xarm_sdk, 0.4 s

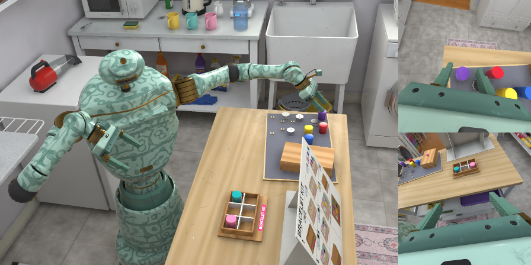R 398 -97 1101, 46 64 -62, 80 -60 -3, 110. L 307 790 941, 52 47 -72, 67 -74 0, 54. Base. Camera 1510 -268 2013, -74 28 -61, 42 91 -8
right.set_servo_cartesian([397.9, -97.4, 1101.0, -177.0, -51.8, 50.6])
right.set_gripper_position(850)
left.set_servo_cartesian([306.6, 790.1, 940.5, -179.7, -44.1, 41.8])
left.set_gripper_position(420)
base.move(0.0, 0.0, 0.0)

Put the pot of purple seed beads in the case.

right.set_servo_cartesian([397.9, -97.5, 1101.0, -177.1, -51.9, 50.7])
left.set_servo_cartesian([308.2, 790.8, 932.4, -179.0, -43.9, 41.4])
left.set_gripper_position(374)
